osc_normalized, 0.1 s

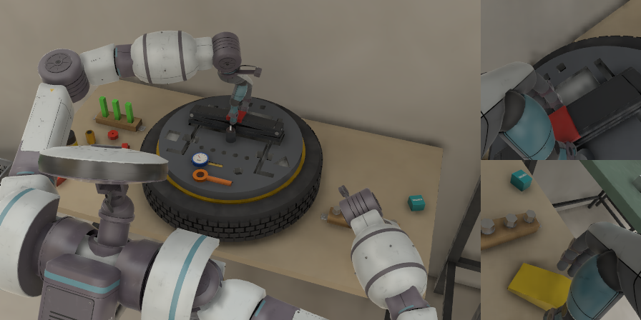R 517 -553 70, -8 12 -99, 52 -84 -14, 66, tips 21 15 153, 30 101 155, 6 101 155. L 798 -60 216, -33 2 -94, -94 2 33, 48, tips 22 -25 153, 29 -93 155, 5 -93 155. Base. Camera -501 -511 1359, 68 23 -70, 32 -95 0

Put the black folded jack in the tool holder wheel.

[0.000, 0.001, -0.017, 0.000, 0.000, 0.000, -0.12, 0.000, 0.000, 0.000, 0.000, 0.000, 0.000, 0.000, 0.000, 0.000, 0.004, 0.000, -0.010, 0.000, 0.000, 0.000, 0.45, 0.000, 0.000, 0.000, 0.000, 0.000, 0.000, 0.000, 0.000, 0.000, 0.000, 0.000, 0.000]
